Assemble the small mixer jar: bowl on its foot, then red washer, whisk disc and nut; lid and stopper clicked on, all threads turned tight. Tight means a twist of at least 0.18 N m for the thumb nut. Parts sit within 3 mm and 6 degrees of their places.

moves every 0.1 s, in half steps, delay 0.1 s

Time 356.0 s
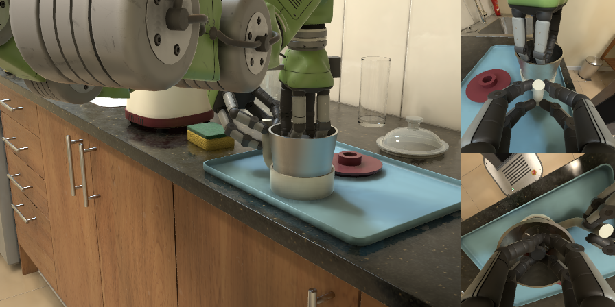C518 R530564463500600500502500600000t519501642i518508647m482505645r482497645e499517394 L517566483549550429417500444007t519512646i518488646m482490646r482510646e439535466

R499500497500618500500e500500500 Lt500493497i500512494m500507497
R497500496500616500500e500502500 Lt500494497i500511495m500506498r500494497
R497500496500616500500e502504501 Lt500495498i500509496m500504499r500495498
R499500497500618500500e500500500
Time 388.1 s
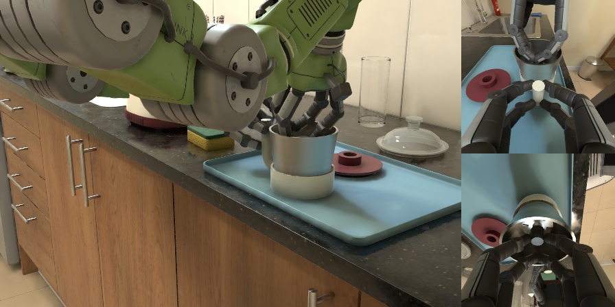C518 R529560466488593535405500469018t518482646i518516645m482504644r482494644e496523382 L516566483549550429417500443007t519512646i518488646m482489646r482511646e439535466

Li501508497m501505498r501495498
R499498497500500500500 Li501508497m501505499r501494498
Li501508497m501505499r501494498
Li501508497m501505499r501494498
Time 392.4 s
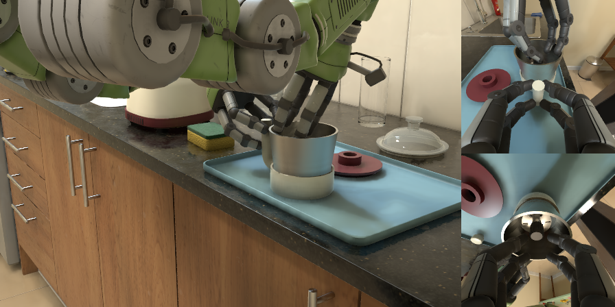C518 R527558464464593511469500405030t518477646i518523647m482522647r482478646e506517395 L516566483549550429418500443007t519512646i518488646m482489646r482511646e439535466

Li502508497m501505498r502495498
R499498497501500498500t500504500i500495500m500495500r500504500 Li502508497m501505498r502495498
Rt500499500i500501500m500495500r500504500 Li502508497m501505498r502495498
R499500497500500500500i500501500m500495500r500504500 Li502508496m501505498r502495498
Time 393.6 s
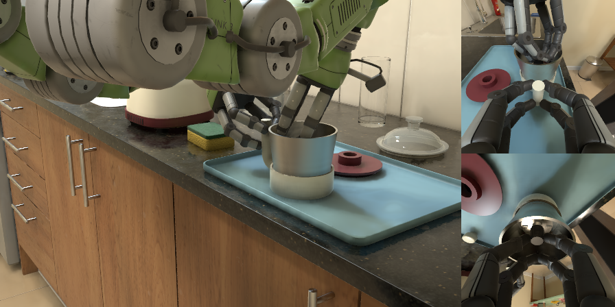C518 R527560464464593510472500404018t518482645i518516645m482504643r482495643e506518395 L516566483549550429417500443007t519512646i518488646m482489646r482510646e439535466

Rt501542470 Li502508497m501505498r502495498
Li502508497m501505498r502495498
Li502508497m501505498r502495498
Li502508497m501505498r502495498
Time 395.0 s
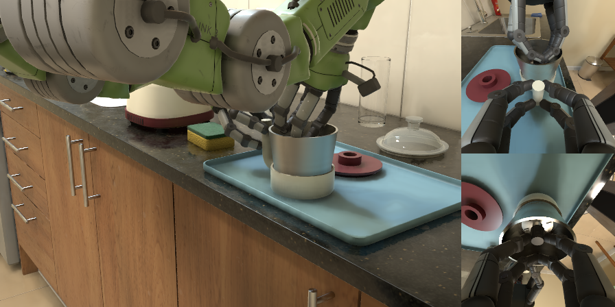C518 R527560465473593526431500427017t520483644i518516645m482503643r482495642e500522387 L516566483549550429417500444007t519511646i518488646m482489646r482510646e439535466

R504498502501566498500t498541471i501445450 Li502508497m501505498r502495498
R504498500501564498500 Li502508497m501505498r502495498
R503498499502544501500 Li502508496m501505498r502495498
R501498498502518501500 Li502508497m501505498r502495498
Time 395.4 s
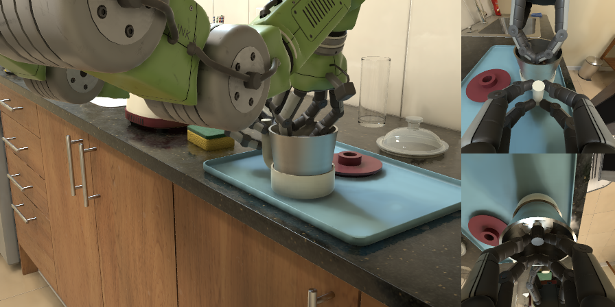C518 R529560466488593535406500466017t517483644i518516645m482503643r482495642e496524382 L516566483549550429417500443007t519511646i518489646m482489646r482510646e439535466

Li502508497m501506498r502495498
R498498499 Li502508497m501506498r502495498
Li502508497m501506498r502495498
Li502508497m501506498r502495498
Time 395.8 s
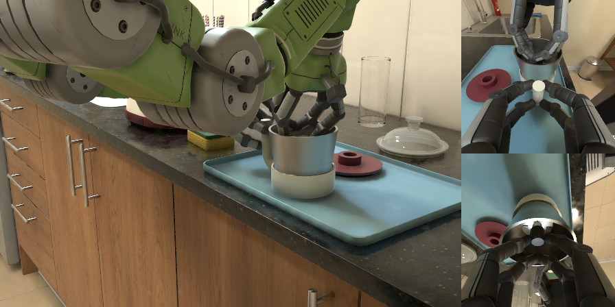C518 R529560466488593536405500470017t517483644i518516645m482503643r482495642e496524382 L516566483549550429418500443007t519511646i518489646m482489646r482510646e439535466

Li502508497m501506498r502495498
Li502508497m501506498r502495498
R499496497500502500500 Li502508497m501506498r502495498
R499498497500522500500 Li502508497m501506498r501495498
R501498498499548497500 Li502508497m501506498r501495498
R503496499501562498500t502541472 Li502508497m501506498r501495498
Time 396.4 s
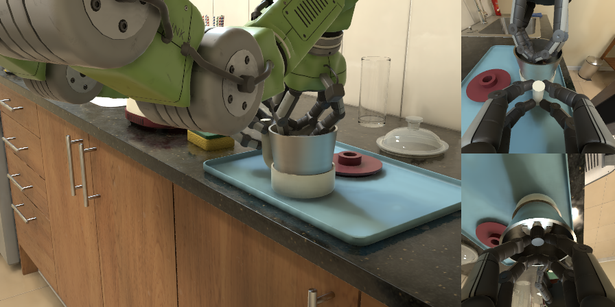C518 R529560466492593537402500480017t517483644i518516645m482503643r482495642e494524380 L516566483549550429418500443007t519511646i518489646m482489646r482510646e439535466

R504496497501564498500 Li502508497m501506498r501495498
R504498497500544500500 Li502508497m501506498r501495498
R501498498500520500500 Li502509496m501506498r501495498
Li502508497m501505498r501495499
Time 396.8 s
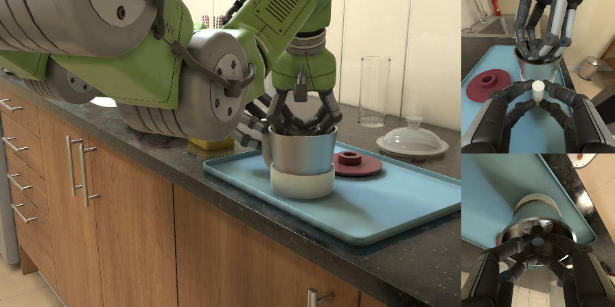C518 R530560466507593537402500517017t518483644i518516645m482503643r482495642e492524378 L516566483549550429418500443007t519511646i518488646m482489646r482510646e439535466

Li502508496m501505498r501495498
Li502508496m501505498r501495498
Li502508497m501505498r501495498
Li502508497m501505498r501495498
Li502508497m501505498r501495498
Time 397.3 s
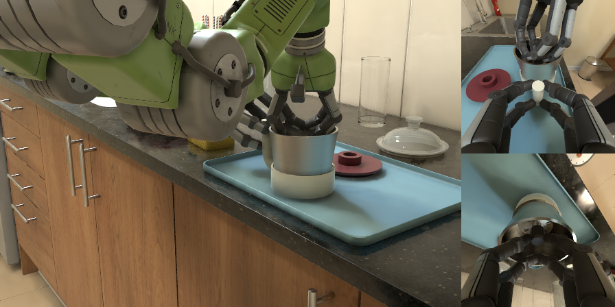C518 R530560466507593537402500518017t518483644i518516645m482503643r482495642e492524378 L516566483549550429418500443007t519511646i518488646m482489646r482510646e439535466

Li502509496m501505498r501495498
R501496498500518500500 Li502509496m501505498r501495498
R502496496501542498500 Li502509496m501505498r501495498
R503498495501554498500 Li502508497m501505498r501495498
R503496495500556500500 Li502509497m501506498r501495498
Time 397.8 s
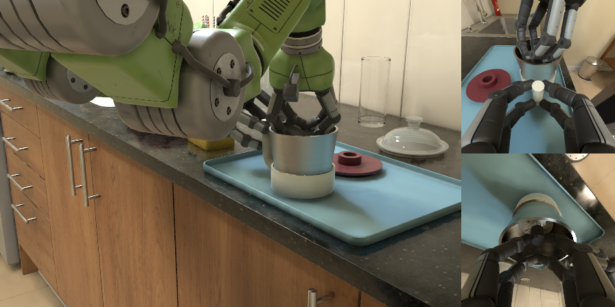C518 R531560466514593535407500537017t518483644i518516645m482503643r482495642e491524377 L517566483549550429418500443007t519511646i518488646m482489646r482510646e439535466

R503496495500556500500 Lt499494497i502511495m501508497r502493497
R505496496501556498500 Lt499493497i502512495m501509497r502492497
R505498496501556498500e501502519 Li502513494m501510496r502491496
R503496495502558501500 Li502513494m501510496r502491496
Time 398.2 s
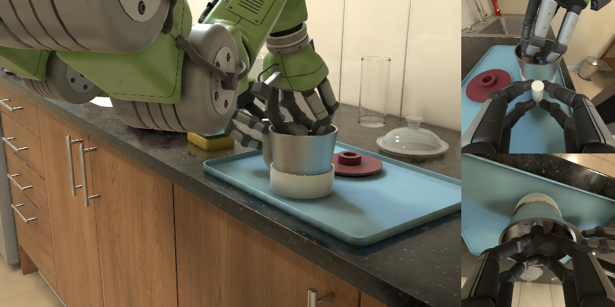C518 R532560465527593527429500571017t518483644i518516645m482503643r482495642e491523379 L517566483549550429418500443007t518511645i518488646m482489646r482510646e439535466

R503496495502558501500 Li502513494m501510496r502491497
R503496495500556500500 Li502513495m501510496r501491497
R502498492500556500500e505496532 Li502513495m501510496r501491497e501498503
R498498499500492500500e499502497 L499498497500500500500i502513494m501510496r501492496
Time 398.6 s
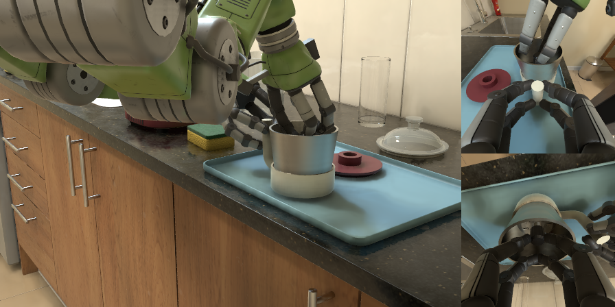C518 R533560464535593514463500593017t518483644i518516645m482503643r482495642e491521384 L517566483549550429418500443007t518511645i518488646m482489646r482510646e439535466

R499498502500468500500 Li502513494m501510496r501492497
R499498497i501445449 Li502513494m501510496r501492496
Li502512495m501509496r501491496
Li502511495m501509496r501491496
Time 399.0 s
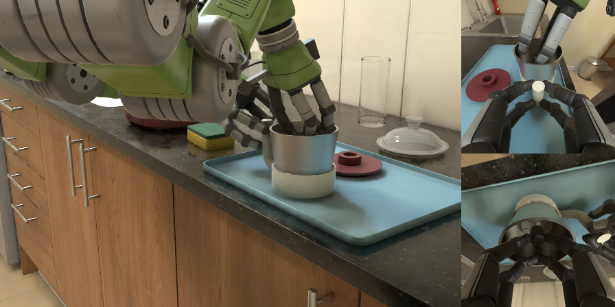C518 R533560464534593517455500589017t519483644i518516645m482503643r482495642e491522382 L517566482549551429418500443006t518511646i518489646m482490646r482510646e439535466

R498498499500504500500 Lt500495498i502508497m501505498r501495498
R499498497500524500500e503502515 Li502508497m501505498r501495498
R499496493502548501500 L498498499i502508497m501505498r501495498
R499496493502560501500e505496537 Li502508496m501505498r501495498e501500503
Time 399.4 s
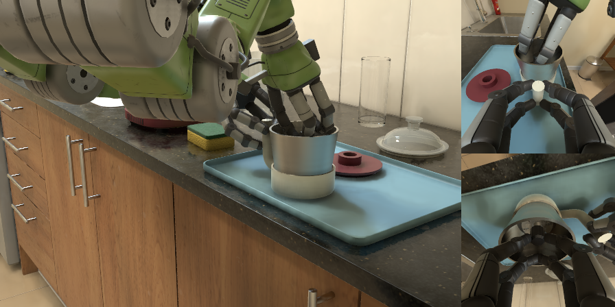C518 R533560464535593513466500594017t519483644i518516645m482503643r482495642e491521385 L517566483549551429418500443007t518511646i518488646m482489646r482510646e439536466

R501494494500562500500 Lt500495497i502510495m501507497r501494498
R503496495500562500500e509484543 Lt500494497i502513494m501509496r501493497
R502496492500564500500 Li502514494m501511496r501492497
R500496491500564500500e510476541 Li502514494m501511496r501492497
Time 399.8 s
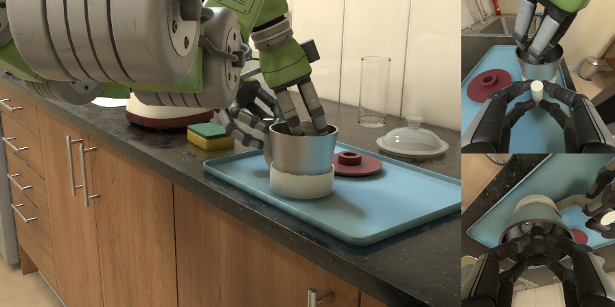C518 R533560463537593497509500600017t518483644i518516645m482503643r482495642e493518393 L517565483549551429418500443007t518510645i518487646m482488646r482509645e439535466

R499496493501560498500e510482537 Li502514494m501511496r501492497
R503496495501540498500 Li502514494m501511495r501492497
Rt499532476i500447451 Li502514494m501507497r501491497
Li502514493m501506497r501491496
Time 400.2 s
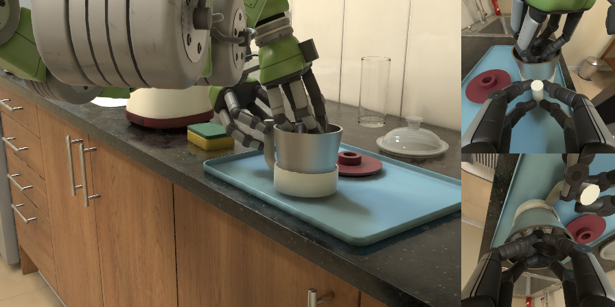C518 R532560462534593485541500591004t520495640i518515645m482503643r482495642e494516398 L517566482549550429418500443008t519511646i518487646m482492645r482510646e439535466

R503500490498502499500 Li502514494m501505498r501491496
Rt499522483i500452455 Lt500493497i500513494m500507496r500491495
Rt500519487i500454457
Rt500483511i500508504m500507504r500495504
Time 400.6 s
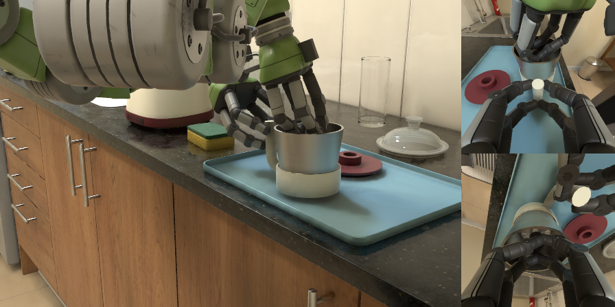C518 R532560462534593485542499591000t519502636i518508642m482503643r482495642e494515398 L517566482549550429417500444010t519513646i518487647m482494644r482506644e439535466

Rt500486511
R499498497500500500500t500488509
Rt499493505i500494498m500495498r500505498
R500504496t499512494i500467482m500468480r500532480
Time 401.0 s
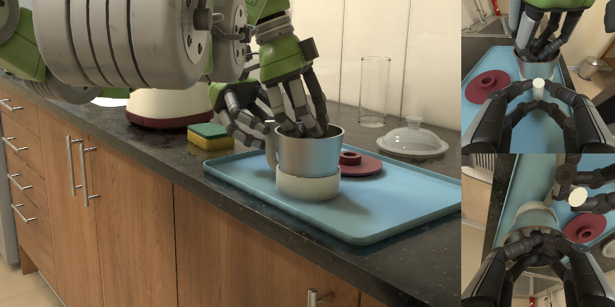C518 R532559463533593485542499591003t520495643i518513646m482509646r482491646e494515398 L517566482549551429417500444011t519514647i518487647m482494643r482506644e439535466

Rt499532476i500450459m500452456r500548457
Rt499537469i500448448m500449445r500550447
Rt499532471i500451450m500450446r500549448
Rm500452448r500547449
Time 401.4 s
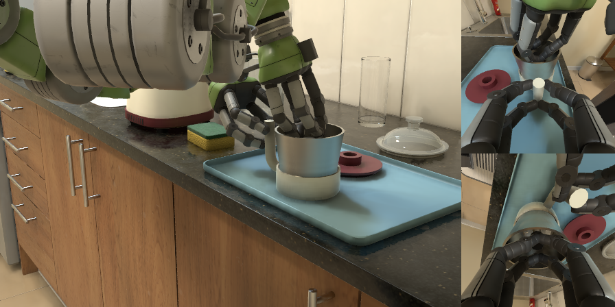C518 R532560463533593485542499591000t519498641i518507644m482505644r482496644e494515398 L517566482549550429418500443011t519514647i518487647m482494643r482506644e439535466

R499498497500500500500t500530473i500452450m500453448
Rt500528474i500453450r500546449
Ri500453451m500454449r500545450 Lr500495497
Rt499527474i500454451m500455449r500544450 Lt499491496m500505498r500495498
R499498497500500500500t499526475i500455452m500456449 Lm500504498r500496498
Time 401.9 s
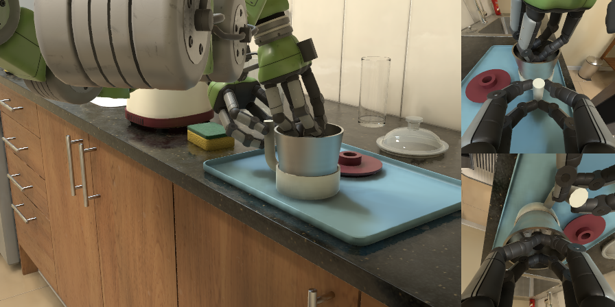C518 R532560463533593485542499591000t519499640i518507643m482505644r482496643e494515398 L517566482549551429418500443011t519514647i518487647m482494643r482506643e439535466

Ri500456452r500543451 Li500513495r500495498
Rt500525476i500457454m500457451r500542452
Rt500525476i500458455m500458452r500541453
Rt500524476i500459456r500540454
Rt500521480i500463462m500462459r500537460
